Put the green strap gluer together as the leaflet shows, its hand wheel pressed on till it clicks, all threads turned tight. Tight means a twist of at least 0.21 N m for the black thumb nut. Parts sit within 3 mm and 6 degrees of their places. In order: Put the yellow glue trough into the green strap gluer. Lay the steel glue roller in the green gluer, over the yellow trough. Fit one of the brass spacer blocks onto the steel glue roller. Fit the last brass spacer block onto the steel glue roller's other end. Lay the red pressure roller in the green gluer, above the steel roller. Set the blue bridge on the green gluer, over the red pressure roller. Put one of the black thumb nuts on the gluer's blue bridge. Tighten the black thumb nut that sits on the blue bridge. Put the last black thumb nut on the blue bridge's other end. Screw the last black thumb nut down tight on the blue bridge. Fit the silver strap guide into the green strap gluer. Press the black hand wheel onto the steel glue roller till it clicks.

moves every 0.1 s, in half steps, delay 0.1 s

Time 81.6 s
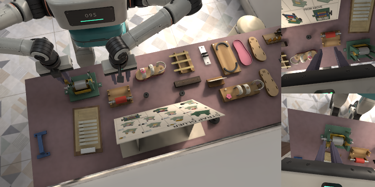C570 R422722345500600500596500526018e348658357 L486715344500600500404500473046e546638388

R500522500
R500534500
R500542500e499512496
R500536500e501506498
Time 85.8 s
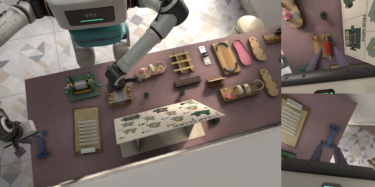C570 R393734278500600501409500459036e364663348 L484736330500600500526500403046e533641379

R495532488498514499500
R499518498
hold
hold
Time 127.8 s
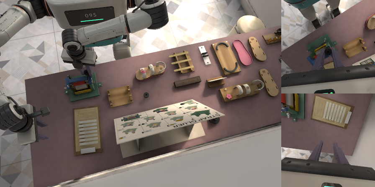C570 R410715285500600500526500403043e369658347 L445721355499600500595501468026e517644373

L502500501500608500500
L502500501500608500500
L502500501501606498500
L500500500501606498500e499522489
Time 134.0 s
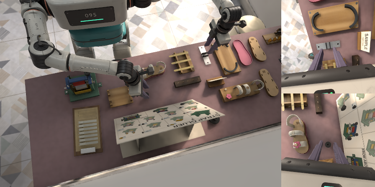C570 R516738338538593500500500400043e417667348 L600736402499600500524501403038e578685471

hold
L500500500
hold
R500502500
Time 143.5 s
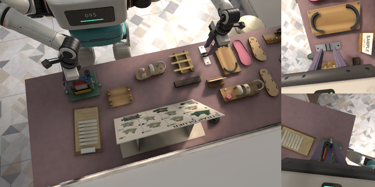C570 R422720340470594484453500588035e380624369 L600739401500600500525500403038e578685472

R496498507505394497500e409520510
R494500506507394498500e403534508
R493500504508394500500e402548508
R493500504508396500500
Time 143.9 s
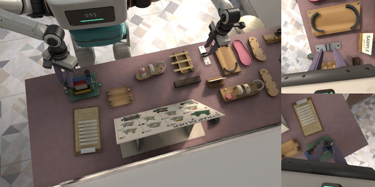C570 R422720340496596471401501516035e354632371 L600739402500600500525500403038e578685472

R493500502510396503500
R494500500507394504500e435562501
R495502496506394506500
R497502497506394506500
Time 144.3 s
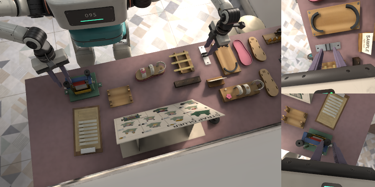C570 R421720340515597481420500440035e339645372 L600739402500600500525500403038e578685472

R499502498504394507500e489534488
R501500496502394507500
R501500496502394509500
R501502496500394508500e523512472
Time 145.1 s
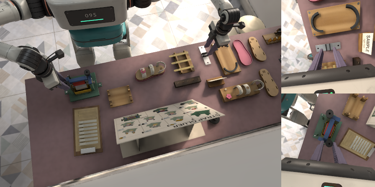C570 R422720339510599508564500423035e345654361 L600739402500600500525500403038e578685472

R502502501494392505500e527502479
R502502501493392504500
R501500502493394502500
R502500501494394500500e512508489
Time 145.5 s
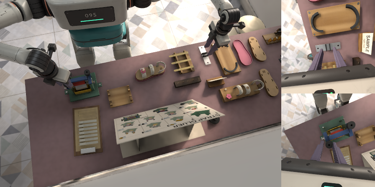C570 R422721339501600508599500484035e349655358 L600739402500600500525500403038e578685472

R502502501492394500500
R502500501492394498500
R500500500495394496500e494512498
R500502500495402496500
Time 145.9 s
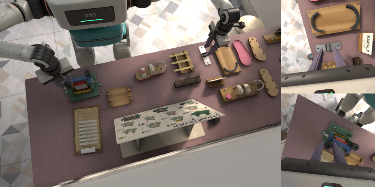C570 R422721340499600502573500569035e351658356 L600739402500600500525500403038e578685472

R502502501497440497500
R500500500498480499500
hold
R500500500500500500500
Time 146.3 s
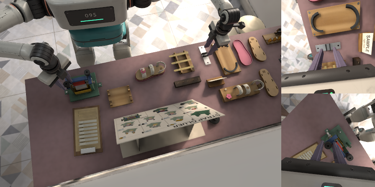C570 R423721340500600500551500586035e350659355 L600739402500600500525500403038e578685472

hold
R500500500500502500486
R500500500500506500500
R499500502500518500500
R500500500500556500500
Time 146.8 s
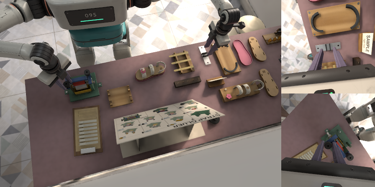C570 R423721340500600500555500584028e350659355 L600739402500600500525500403038e578685472

R500500500501594498500e500484506
R500500500501610498500
R498500499501612498492e499480510
R498500499500614500500
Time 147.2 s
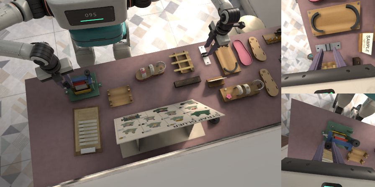C570 R423721340500600500596500529027e350657356 L600739402500600500525500403038e578685472

R498500499501614498500
R496500499501614498500e499482510
R496500499500614500500
R494500498500614500500e498480512
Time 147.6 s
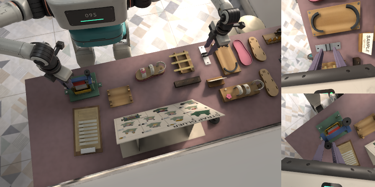C570 R423721340500600500584500446027e350652358 L601739402500600500525500403038e578685472

R494500500500614500500
R494500500500614500500e500478513
R494500500500614500500
R491500502500614500500e502476515
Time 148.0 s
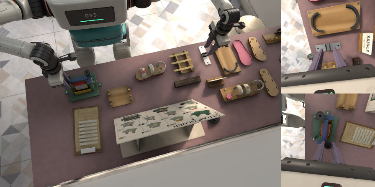C570 R424721339501600500513500401027e351648360 L601739402500600500525500403038e578685472

R491500502500614500500e504474516
R493500504499612502500e506474514
R493500504501612502500
R492502506502614501500e510472516
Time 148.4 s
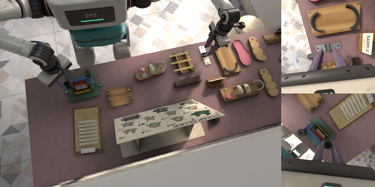C570 R423721339501600499426500433027e352642364 L600739401500600500525500403038e578686472

R492502506502614501500e511468518
R494502506502614501500e514470517
R494502506504614501500e514472517
R494502506502612499500e506488508
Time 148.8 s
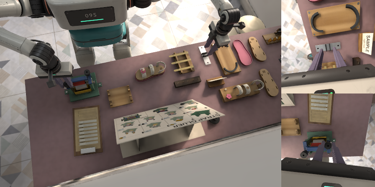C570 R423721339500600498400500503027e354636367 L600739401500600500525500403038e578685472

R496502507502612499500e501496502
R496502507502614499500e500500500
R498502508502614499500e497506497
R498502506502612499500
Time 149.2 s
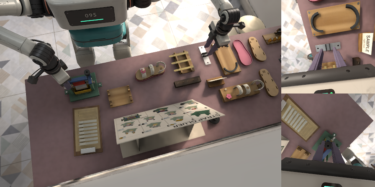C570 R423721339499600499446501584027e356634368 L600739401500600500525500403038e578685472

R498502506502604499500
R498502506500566500500
R499502504500524500500
hold
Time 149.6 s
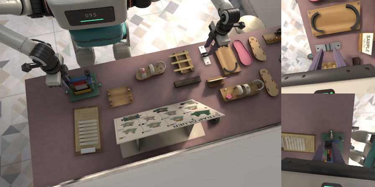C570 R423721339500600500495500600027e357632369 L600739402500600500525500403038e578685472

hold
R500500500500500500500
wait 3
R499500502500492500510
R499500504500480500507
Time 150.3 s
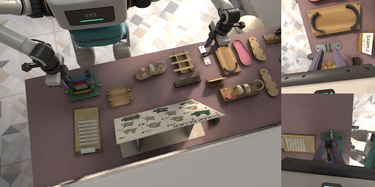C570 R423721339500600500493500600027e357632369 L600739402500600500525500403038e578685472

R499500504502444501500
R499500502500406500500
R501502498500390500500
R500500500500388500500
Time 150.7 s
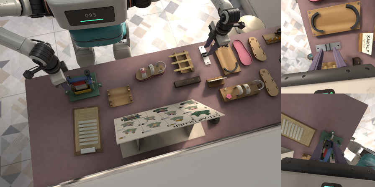C570 R423721340500600500437500578034e354637366 L600739402500600500525500403038e578685472

R500500500500388500500e489524486
R500500500500386500500
R500500500499386502500
R500500500499388502500
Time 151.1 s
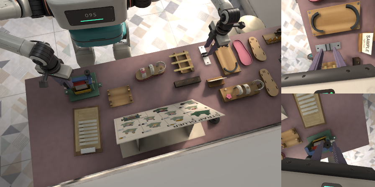C570 R423721340500600500401500513034e352641364 L600739402500600500525500403038e578685472

R500500500500388500500e495522490
R500500500500388500500
R501500498500388500500
R502500501500388500500e497520491
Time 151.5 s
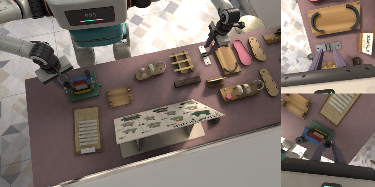C570 R423721340500600500433500426034e350649360 L600739402500600500525500403038e578685472

R500500500500388500500
R500500500499386502500
R500500500499386502500e498518491
R502500501500388500500
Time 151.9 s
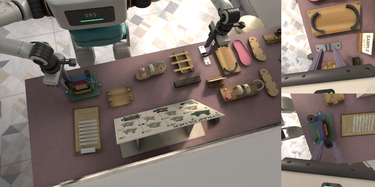C570 R423721340500600499502499400034e350652359 L600739402500600500525500403038e578685472

R502500501500388500500
R500500500499388502500e500516492
R500500500499388502500
R500500500499388502500
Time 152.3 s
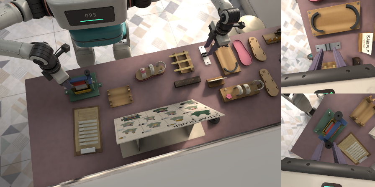C570 R423721340500600499583499445034e349657357 L600739402500600500525500403038e578685472

R500500500502388501500e502514494
R500500500502386501500
R502500501500386500500
R500500500498388501500e502514494
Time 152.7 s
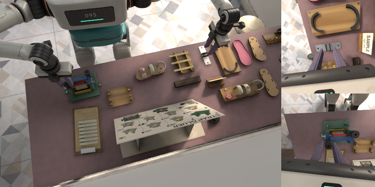C570 R423721340501600501598499517034e349660356 L600739402500600500525500403038e578685472

R500500500498388501500
R500500500500396500500
R500500500502436501500
R500500500500478500500
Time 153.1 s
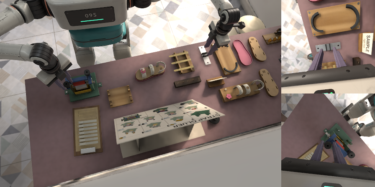C570 R423721340501600501555499583034e350664354 L600739402500600500525500403038e578686472

hold
hold
R500500500500506500487e501490502
R500500500500518500500
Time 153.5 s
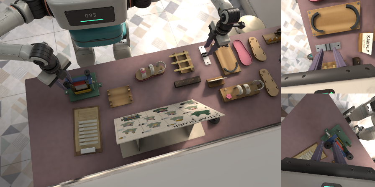C570 R423721340501600500555499583034e350664354 L600739401500600500525500403038e578686472

R500500500500556500500
R500500500500594500500
R501500502500610500500e500482506
R499500502501612498500
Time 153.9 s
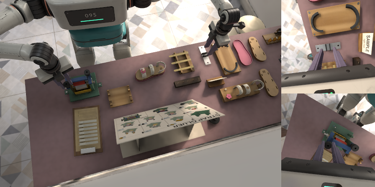C570 R423721340500600500589500546027e350662355 L600739402500600500525500403038e578685472

R499500502501612498492
R499500502501612498500e500482506
R499500502501612498500
R498500501501612498500
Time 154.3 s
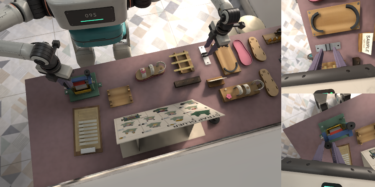C570 R423721340500600499593500464027e350658356 L600739401500600500525500403038e578685472

R498500501501612498500e497482510
R498500501501612498500
R497500503501614498500e498480512
R497500503501614498500
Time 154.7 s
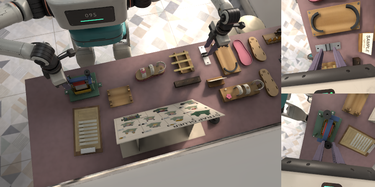C570 R423721339500600500523500403027e350653358 L600739402500600500525500403038e578685472

R497500503500612500500
R496500505500612500500e503476511
R496502505500612500500
R496502505500612500500
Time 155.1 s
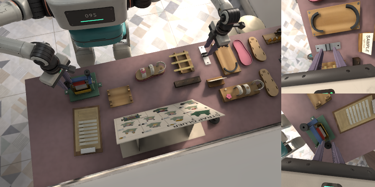C570 R423721339500600499441500419027e351649360 L600739401500600500525500403038e578686472

R496502505502612501500e505476512
R496502507502612501500
R496502507502612501500
R498502508502612499500
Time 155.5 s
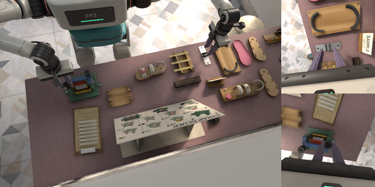C570 R423721339500600499402499481027e352645362 L600739401500600500525500403038e578686472

R498502508502612499500e508472515
R498502508502612499500
R500502506502614499500
R500502506502612499500
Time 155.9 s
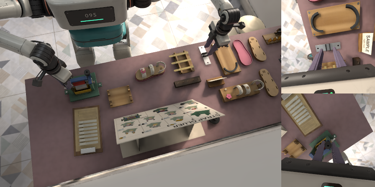C570 R423721339499600500429500570027e355638365 L600739401500600500525500403038e578685472

R500502506501612498500e513470519
R500502506501604498500
R500502506501564498500
R501502504501522498500
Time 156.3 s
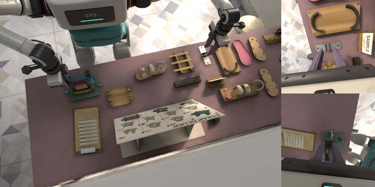C570 R423721339500600500488500599027e357633368 L600739402500600500525500403038e578685472

R501502504502504501500
hold
hold
R500500500500500500500
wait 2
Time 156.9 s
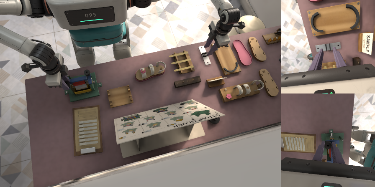C570 R423721339500600500493500600027e357632369 L600739402500600500525500403038e578685472

hold
R501500502500492500510
R501502504500480500507
R501502504502444501500
R499500502500406500500
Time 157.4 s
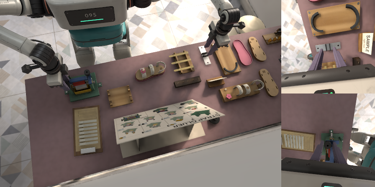C570 R423721340500600500481500598036e357633369 L600739402500600500525500403038e578685472

R500500500500390500500
R500500500500388500500
R501500498500388500500e491524487
R500500500500388500500
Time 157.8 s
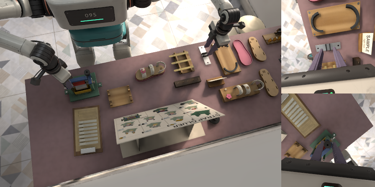C570 R423721340500600500410499543034e353641364 L600739402500600500525500403038e578685472

R500498500500388500500
R500500500500388500500
R501500498500388500500e495520490
R500500500500386500500
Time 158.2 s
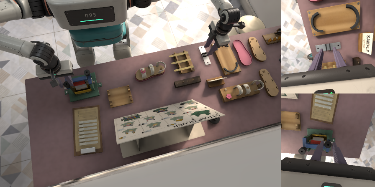C570 R423721340500600500409500460034e351646361 L600739402500600500525500403038e578685472

R500500500499388502500
R500500500500388500500e497520491
R500500500500388500500
R500500500500388500500
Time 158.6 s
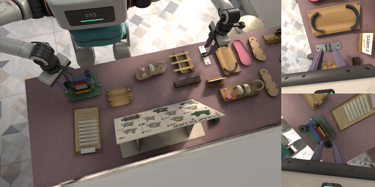C570 R423721340500600500461500408034e351650360 L600739402500600500525500403038e578685472

R500500500500388500500e498518491
R500500500500388500500
R499500502499388502500
R500500500499388502500e500516494
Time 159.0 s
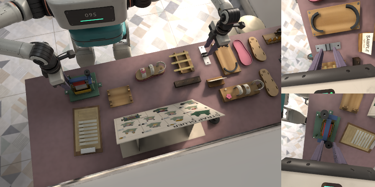C570 R423721340500600500544499410034e350654358 L600739402500600500525500403038e578685472

R500500500500386500500
R502500501500388500500
R500500500499388502500e502514492
R500500500499388502500
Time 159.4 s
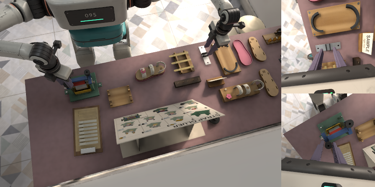C570 R423721340501600500597499475034e349659356 L600739402500600500525500403038e578685472

R500500500499388502500
R500502500499388502500e502514494
R500500500500388500500
R500498500500394500500
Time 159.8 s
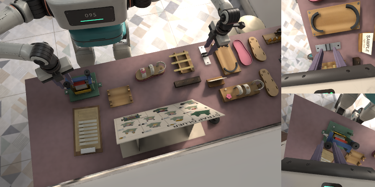C570 R423721340501600500576500565034e349663354 L600739402500600500525500403038e578685472

R500500500499434502500
hold
R500500500500498500500
Re499496502
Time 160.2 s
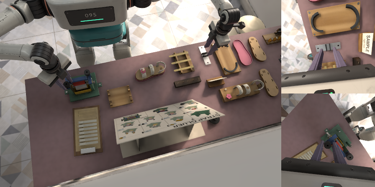C570 R423721340500600500553500585034e350664354 L600739402500600500525500403038e578685472

hold
hold
R500500500500506500487
R500500500500518500500
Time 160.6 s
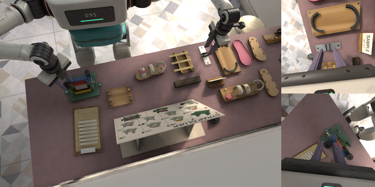C570 R423721340500600500554500584034e350664354 L600739402500600500525500403038e578685472

R500500500500556500500
R501500502501592498500e500484506
R501500502501608498500
R501500502501612498500
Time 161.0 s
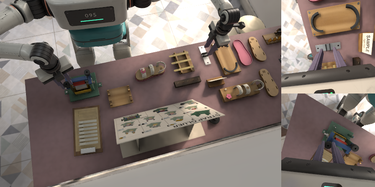C570 R423721340500600499593500538027e350661355 L600739402500600500525500403038e578685472

R499500502501612498492e500482506
R499500502501612498500
R499500502501614498500e498482508
R499500502501614498500
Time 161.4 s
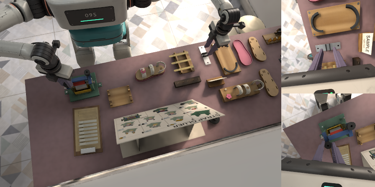C570 R423721340499600499589500454027e350657356 L600739401500600500525500403038e578685472

R498500501501612498500e497482510
R498500501501612498500
R498502501499612498500
R497502503499612498500e498480512
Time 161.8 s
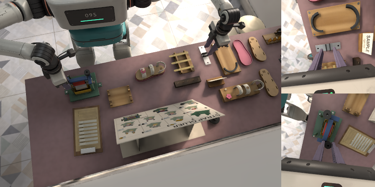C570 R423721340500600500534500406027e351654357 L600739402500600500525500403038e578685472

R497502503501614498500
R496502505500614500500
R496502505500612500500e503478511
R496502505502612501500
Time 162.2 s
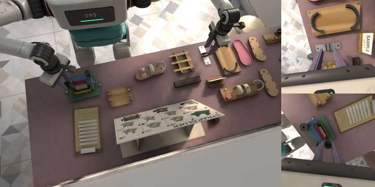C570 R423721339500600499442499419027e351649360 L600739401500600500525500403038e578685472

R496502505502612501500
R496502507502612501500e505476512
R496502507502612499500e506472514
R498502508502612499500
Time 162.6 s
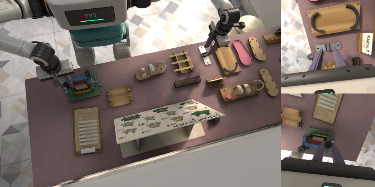C570 R423721339500600499400500491027e352644362 L600739401500600500525500403038e578685472

R498502508502612499500
R498502508502612499500
R500502508502612499500e509472517
R500502506502612499500e513468521
